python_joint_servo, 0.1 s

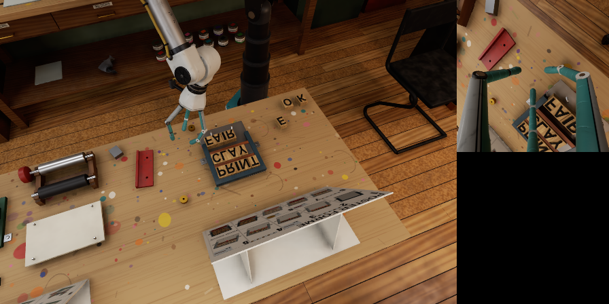R joints 28 123 -80 111 -99 47 121, 93 -679 60, -19 -32 -93, 42 83 -37, 59, tips 0 -36 199, 31 18 199, -31 18 200. Torso joints 429. Base. Camera 558 -1060 839, -32 44 -84, 83 55 -3
arm.servo_j([0.488, 2.151, -1.391, 1.942, -1.732, 0.825, 2.106])
arm.gripper.move(0.059)
arm.move_thumb(0.000, -0.036, 0.199)
arm.move_index(0.031, 0.018, 0.199)
arm.move_middle(-0.031, 0.018, 0.200)
torso.move(0.429)
base.move(0.000, 0.000, 0.000)

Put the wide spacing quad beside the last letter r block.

arm.servo_j([0.569, 2.226, -1.627, 1.806, -1.574, 0.611, 1.696])
arm.move_middle(-0.030, 0.018, 0.200)
